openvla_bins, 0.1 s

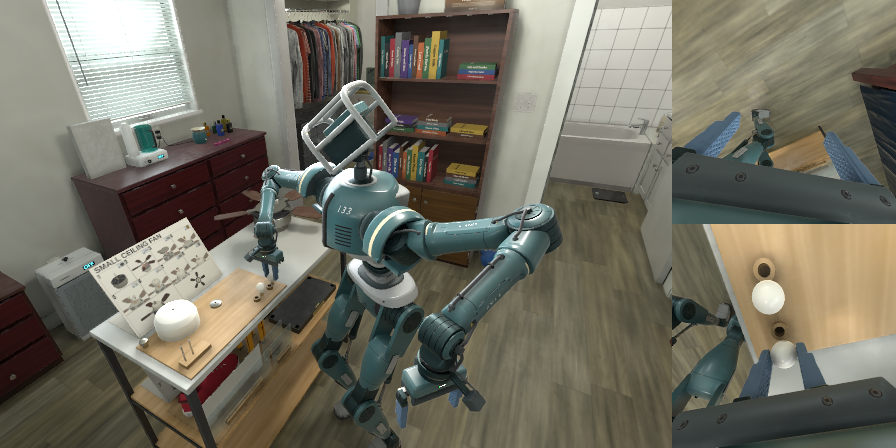R -255 203 1385, 3 87 50, -88 -22 42, 32. L 185 372 701, 3 87 49, -94 19 -29, 110. Base. Camera 906, -4 -87 -49

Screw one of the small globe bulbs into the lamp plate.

128 120 123 128 128 128 69 128 128 128 128 128 128 255 128 128 128
